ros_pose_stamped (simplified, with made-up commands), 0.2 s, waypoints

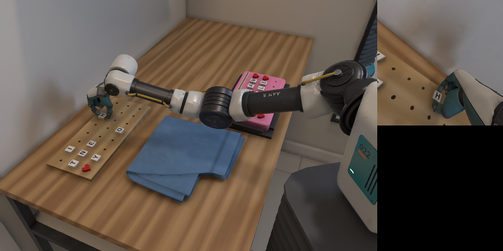R 621 -592 27, 1 -1 -100, 83 -55 1, 18, tips 15 24 124, 15 70 126, 7 44 74, -10 40 66, -21 39 60. Base. Camera 492 308 710, -15 -74 -65, -98 19 0
pose: {position: {x: 0.6206, y: -0.5921, z: 0.0268}, orientation: {x: 0.881, y: 0.473, z: 0.004, w: 0.005}}
gripper: {position: 0.0182}
thumb: {thumb_x: 0.0147, thumb_y: 0.0237, thumb_z: 0.1241}
index: {index_x: 0.0150, index_y: 0.0702, index_z: 0.1255}
middle: {middle_x: 0.0067, middle_y: 0.0435, middle_z: 0.0738}
ring: {ring_x: -0.0095, ring_y: 0.0400, ring_z: 0.0661}
little: {little_x: -0.0214, little_y: 0.0386, little_z: 0.0598}
base: {forward: 0.0000, left: 0.0000, turn_left: 0.000}

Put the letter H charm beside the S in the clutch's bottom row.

pose: {position: {x: 0.6205, y: -0.5924, z: 0.0253}, orientation: {x: 0.881, y: 0.473, z: 0.003, w: 0.005}}
gripper: {position: 0.0118}
thumb: {thumb_x: 0.0147, thumb_y: 0.0277, thumb_z: 0.1241}
index: {index_x: 0.0150, index_y: 0.0642, index_z: 0.1255}
middle: {middle_x: 0.0066, middle_y: 0.0429, middle_z: 0.0738}
ring: {ring_x: -0.0095, ring_y: 0.0399, ring_z: 0.0661}
little: {little_x: -0.0212, little_y: 0.0386, little_z: 0.0598}
base: {forward: 0.0000, left: 0.0001, turn_left: 0.000}
